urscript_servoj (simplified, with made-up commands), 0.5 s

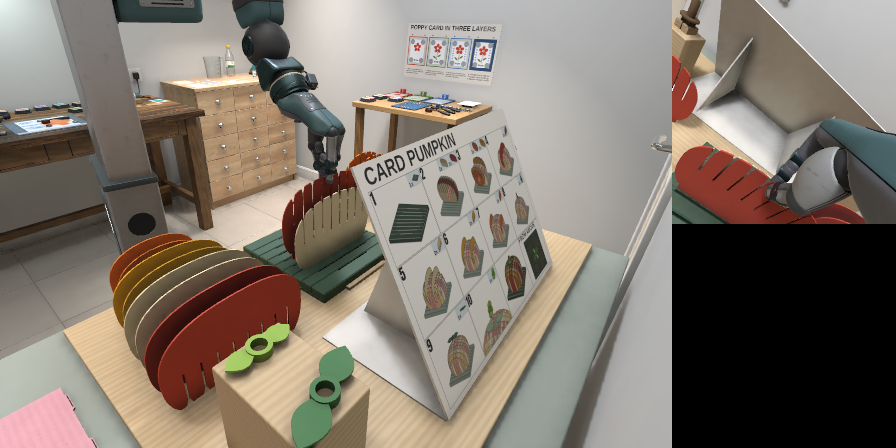R joints 82 63 102 -28 0, 151 -570 1013, 1 -10 -100, 13 -99 10, 0, tips 16 39 124, 17 52 126, 7 44 67. Torso joints 941. Base. Camera -191 -1073 1246, 52 71 -47, 81 -58 1
servoj([1.4381, 1.1032, 1.7879, -0.4934, -0.0032])
rq_move(255)
set_thumb([0.016, 0.039, 0.124])
set_index([0.017, 0.052, 0.126])
set_middle([0.007, 0.044, 0.067])
set_torso([0.941])
set_base([0.000, 0.000, 0.0000])

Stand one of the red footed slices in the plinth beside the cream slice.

servoj([1.4322, 1.1164, 1.7847, -0.5112, -0.0088])
set_thumb([0.017, 0.045, 0.122])
set_index([0.018, 0.047, 0.124])
set_middle([0.007, 0.044, 0.066])
set_base([0.000, 0.000, 0.0004])
